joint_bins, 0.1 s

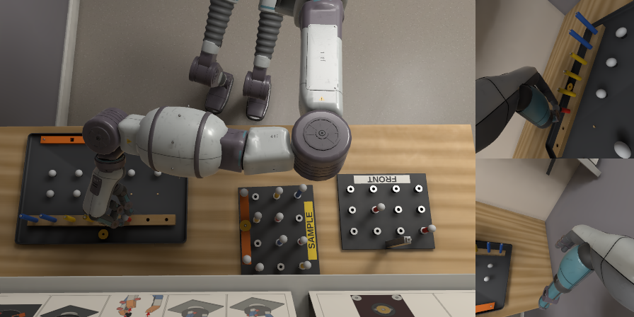R joints 119 64 -42 99 -113 103 -146, 733 -474 317, 0 0 -100, 98 -20 0, 119, tips 21 -14 152, 30 130 154, 6 130 155. L joints 135 17 -97 103 50 -90 63, 788 -74 74, 19 40 -90, -96 27 -8, 2, tips 20 -43 152, 24 -74 155, 9 -56 79. Torso joints 284. Camera 854 236 1154, -26 -7 -96, -29 96 0

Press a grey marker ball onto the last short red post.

128 128 128 128 128 128 128 255 128 128 128 128 128 128 128 128 128 129 128 130 128 129 127 127 0 128 128 128 128 128 128 128 128 128 128
